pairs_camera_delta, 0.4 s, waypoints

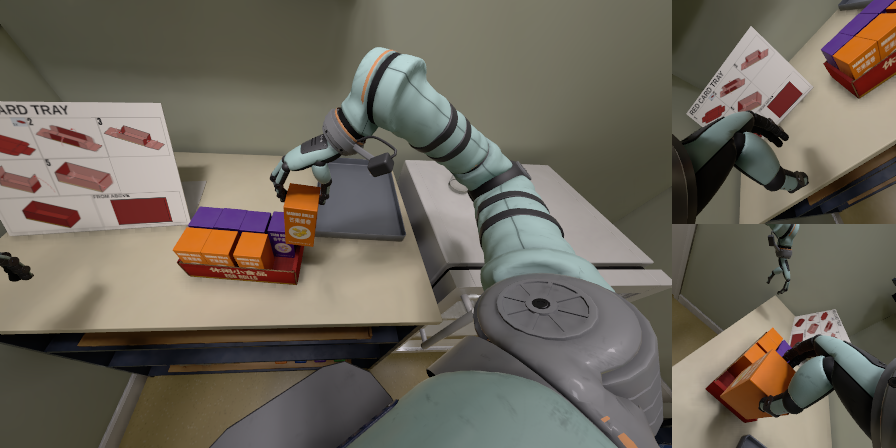R -57 -46 386, -13 64 75, -99 -11 -7, 52, tips 12 7 105, 17 72 105, 3 72 105. L -481 102 324, -7 65 76, 17 76 -63, 49, tips 13 -9 104, 17 -71 105, 3 -70 105. Base. Head -30 43. Camera 507, 7 -65 -76

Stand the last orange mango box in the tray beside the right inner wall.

R: position x=-40 y=+16 z=-18 rotation rx=-0.1 ry=-0.8 rz=+1.3 grip=-15 thumb thumb_x=+0 thumb_y=+9 thumb_z=+0 index index_x=+0 index_y=-5 index_z=+0 middle middle_x=+0 middle_y=-4 middle_z=+0 | L: position x=-1 y=+0 z=+0 rotation rx=+0.1 ry=+0.1 rz=+0.0 grip=-1 thumb thumb_x=+0 thumb_y=+0 thumb_z=+0 index index_x=+0 index_y=+1 index_z=+0 middle middle_x=+0 middle_y=+0 middle_z=+0 | base forward=+0 left=+0 turn_left=+0.0
